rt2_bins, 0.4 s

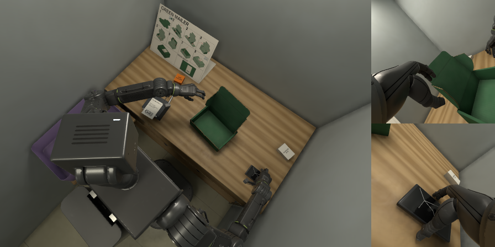R 476 -376 31, 0 0 -100, 100 7 0, 81, tips 13 -11 103, 20 88 105, 5 90 105, -9 34 55, -18 33 50. L 499 126 267, 39 -38 -84, -60 59 -54, 50, tips 12 -8 105, 20 -70 105, 5 -71 106, -8 -33 56, -18 -33 50. Base. Camera 131 -141 1223, 23 22 -95, 70 -72 1

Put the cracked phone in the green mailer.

0 128 129 128 128 128 127 19 128 132 129 128 123 129 128 123 128 128 128 128 128 128 128 128 128 128 128 128 128 97 128 128 128 128 128 128 128 128 128 128 128 128 128 128 128 128 128 128
